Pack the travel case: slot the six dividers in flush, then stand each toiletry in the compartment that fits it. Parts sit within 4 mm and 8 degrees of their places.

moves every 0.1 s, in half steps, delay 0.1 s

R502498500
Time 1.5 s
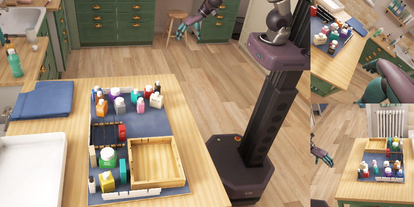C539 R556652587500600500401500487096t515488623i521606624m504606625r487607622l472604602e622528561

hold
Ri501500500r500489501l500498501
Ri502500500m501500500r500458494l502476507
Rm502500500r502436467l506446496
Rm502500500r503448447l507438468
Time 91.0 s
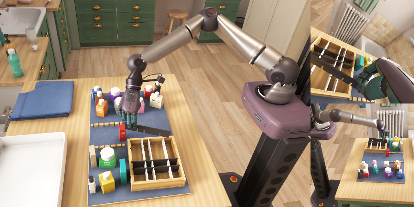C539 R491679437499600496488496401000t515539624i523554625m506554625r490542556l478542551e562597510

R533566460498456500500e462568476
R525560468500466500500e471558480
R519544477500476500500
R513526488
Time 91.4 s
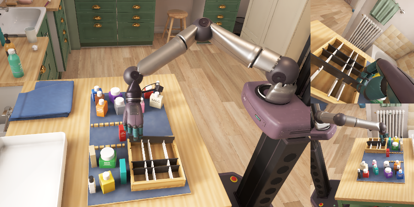C539 R495690431500600496512495401000t515539624i523554625m506554625r490542556l478542551e556608506

hold
hold
hold
hold
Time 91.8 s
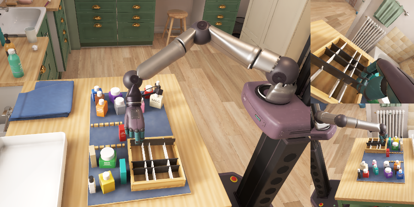C539 R496692430501600495515495401000t515539624i523554625m506554625r490542556l478542551e556609506

R500500500500500498500
R500502500499500494500
R500506500498500487500
R500510502499500484500
R500512502500502482500
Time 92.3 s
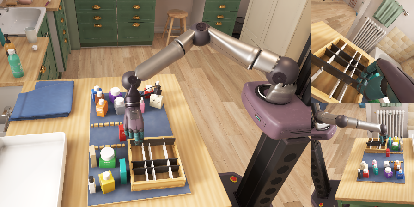C539 R496693430506600495515494401000t515539624i523554625m506554625r490542556l478542551e554611505

R500512502499502485500
R500514500
R502514500
R502514500
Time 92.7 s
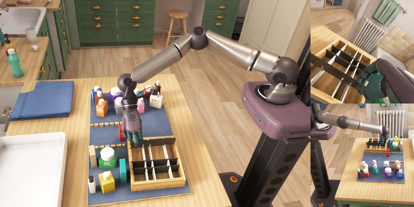C539 R496695430512599494513493401000t515539624i523554625m506554625r490542556l478542551e553614503

R502514500
R502514500
R502514500
R502512500
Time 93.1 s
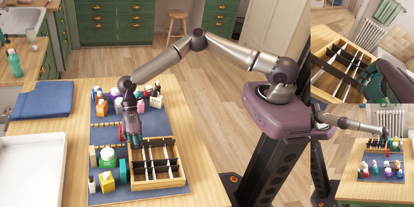C539 R496697430512599494513493401000t515539624i523554625m506554625r490542556l478542551e552615502

R502510500
R500506500
R500506498
hold
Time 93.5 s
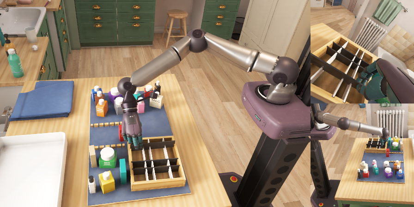C539 R496699430512599494513493401000t515539624i523554625m506554625r490542556l478542551e552616502

R502504498
R502502500
R502502500
R502502500
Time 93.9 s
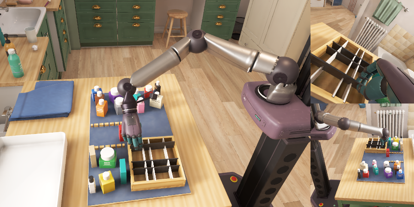C539 R496700430512599494513493401000t515539624i523554625m506554625r490542556l478542551e552617502

R502502500500500502500
R502502500499500504500
R504500501
R504498501499500506500
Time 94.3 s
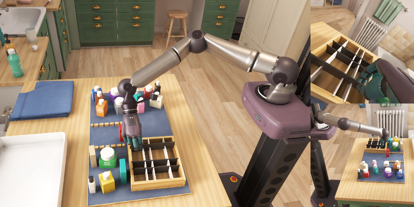C539 R496700430511599494513493401000t515539624i523554625m506554625r490542556l478542551e552617502

R504498501501500506500
R504498501501500506500
hold
R504498501
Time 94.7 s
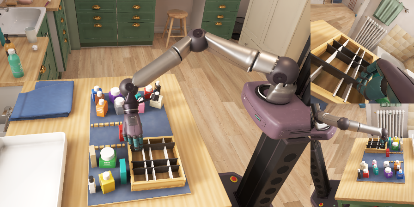C539 R496700430508600494514493401000t515539624i523554625m506554625r490542556l478542551e553616503

hold
hold
hold
R502500500
R502504500
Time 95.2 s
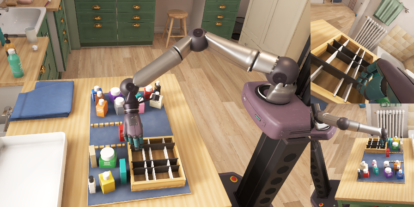C539 R496700430508600494514493401000t515539624i523554625m506554625r490542556l478542551e553616504

R502510500498500500500t501510497i499493497m500496499r500501499
R502512500
R502514500
R502514500
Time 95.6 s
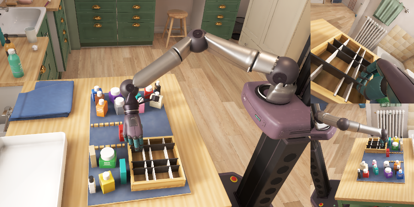C539 R496702430508599494514493401000t515539624i524553625m507554625r490543556l478542550e553617504

R502514500
hold
R504506501
Rt501506498i499497499m499498499
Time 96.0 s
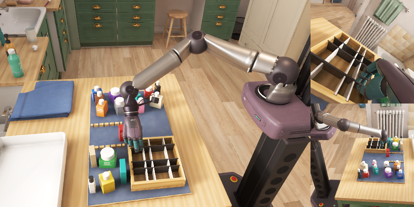C539 R496704430508599494514492401000t515539624i524553625m507554625r490543556l478542550e553619503

R502500500t500501500i500499500m500499500
R502498500t500498500i500502500m500502500
Rt500496500i500504500m501504500
Rt500496500m500504500
hold
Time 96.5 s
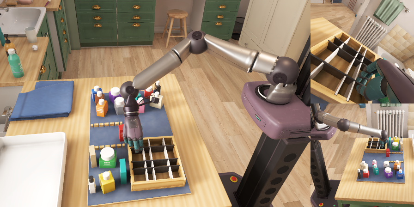C539 R496704430508599494514493401005t515536624i524556625m507557625r490543556l478542550e553619503

Ri500502500m500502500r500498504l500499504
Rm500501500r500499504l500499503
Rr500498507l501498506
R502494500l500499502
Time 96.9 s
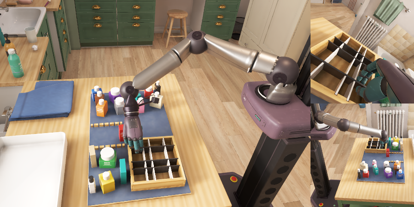C539 R496704430508599494514493401009t515534624i524559625m507559625r490541559l478541553e553619503

R502486500r500500504l501498503
R502468502r500500502l501499503
R503444507500502500500r500500502
R502430519502508500500r500500502
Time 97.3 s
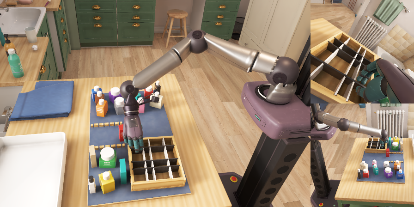C539 R496701430508599494514493401010t515534624i524559625m507559625r490541564l479539558e553616504

R502426541502516502500r500500502l500500501
R501436566502526502500t500490500i500511500m500511500
R501456596502536502500t500489500e558456569
R502474615504544503500e565464574
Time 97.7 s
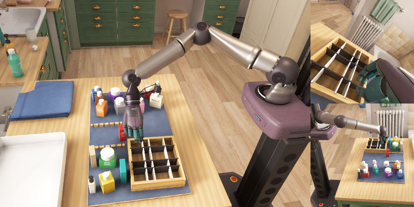C539 R496691437506600494504494400019t515530625i524564625m507564625r490541566l479539559e559607511

R501488629504548503500
R502494633504550503500
R502498635505552503500
R502498633505552503500
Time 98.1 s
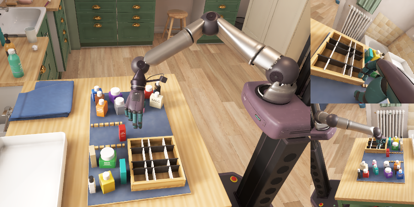C539 R495688454504600494482495402031t515523624i524570625m507570625r490541566l479539559e568603520

R502500633506552501500
R502498633506552501500
R502498635506552501500
R501498629506550501500
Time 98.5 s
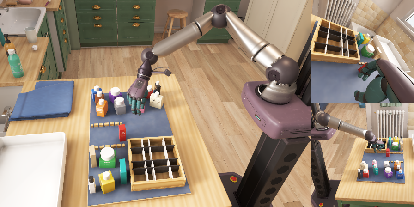C539 R495689478501600497452498412031t515523624i524570625m507570625r490541566l479539559e581597529

R500498620506548501500
R500500600504540501500
R502498574504530501500
R501498547502518500500
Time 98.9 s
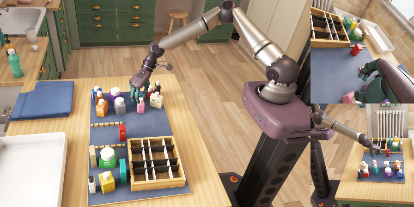C539 R495689497500600499432500427031t515523624i524570625m507570625r490541566l479539559e587593532

R501498525502510500500
hold
hold
hold
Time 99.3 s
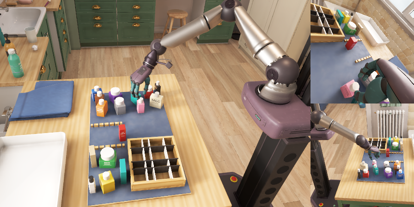C539 R495689502500600500427500431031t515523624i524570625m507570625r490541566l479539559e588593532

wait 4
R503498496
hold
hold
hold
R502510498
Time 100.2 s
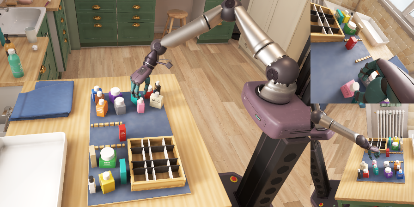C539 R495689501500600500427500431031t515523624i524570625m507570625r490541566l479539559e588593532

R502522498
R502534498
R502536498
R502528498
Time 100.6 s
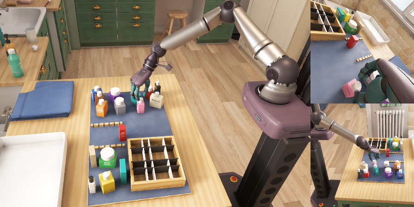C539 R495693501500600500427500431031t515523624i524570625m507570625r490541566l479539559e587595533

R502520498t500507500i500494500m499494500
Rt500506500i500495500m500496500
R502506498t501508498i499497499m500497499r500500499l500501500
Rt500504500i500496500m500496500r500499500
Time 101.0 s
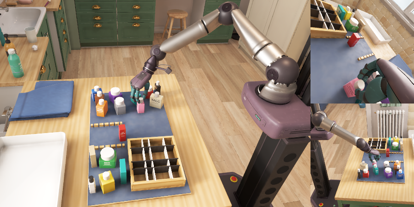C539 R495696501500600500427500431021t515529624i524565625m507566625r490541566l479539559e587597533

Rt500503500i500496500m500495500
Rt500497501m500501501
Rt500501500i500499500m500499500
Rt501509497i499498499m500497498r500501499
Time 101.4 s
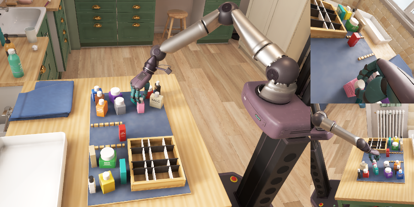C539 R495696501500600500427500431020t515528625i524562625m507565626r490540566l479539559e587597533

Rt502517495i499495498m499492497r500500497l500500497
Rt501509497i499497499m500496498l501500497
R502488498t500509498i499496499m500495498r500500497
R505476497t500510497i499495498m500494498r500500497l501501498
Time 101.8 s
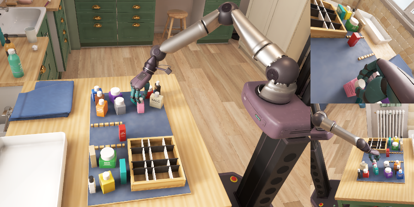C539 R495696501500600500427500431017t515531624i524563625m506564625r490540563l479539557e587597533

R509454485t501512497i499494498r500500497l500500498
R518436469500502500500r500500497l500500498e520450490
R532430443t501514496i499494498m500493497r500500497l500500498
R545434419500504500500t501515495i499493498m500492497l500501498
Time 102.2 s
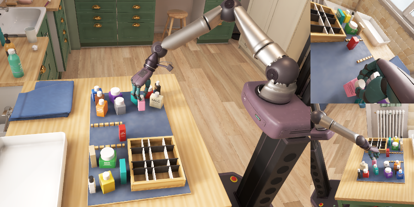C539 R497688498500600500427500432016t515531624i524563625m506563625r491540560l479540554e589590532

R557454397t501517495i499492498m499491497r500501497l500501498
R564472382500504500500l500501498
R570488373500504500500
R573494370500504500500r499501499l500501499
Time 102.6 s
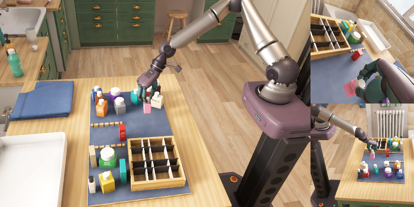C539 R506682480500600500425500433015t515532624i524562625m506563625r491541557l479541551e591578525

R575498370500504500500
R575498370500506500500
R572498372r500502499
R572498376500504500500
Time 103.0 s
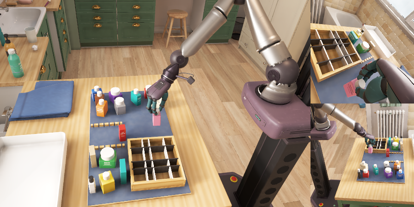C539 R517682460500600500424500435015t515532624i524562625m505563625r490542556l478542551e588566512

R565498387498504500500
R556498403
R543500429500504500500
R527502454
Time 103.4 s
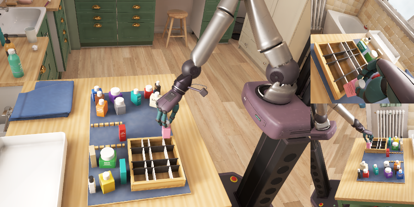C539 R526682444500600500422500437015t515532624i524562625m505563625r490543556l478542551e584559498

R515502476
hold
R505500497
hold
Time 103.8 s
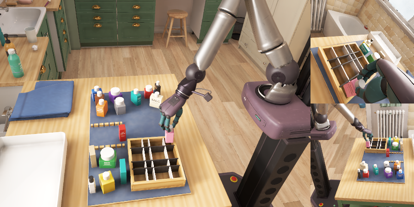C539 R528682440500600500422500438015t515532624i524562625m505563625r490543556l478542551e583557494

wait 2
Rt500516494
hold
R502498502
R502500502
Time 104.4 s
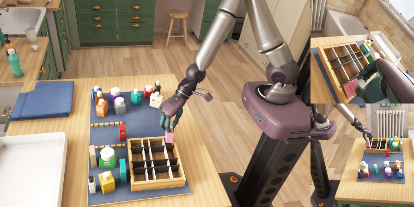C539 R528682440500600500422500438015t515532624i524562625m505563625r490543556l478542551e583557494

hold
hold
hold
hold
R504500501499496504500
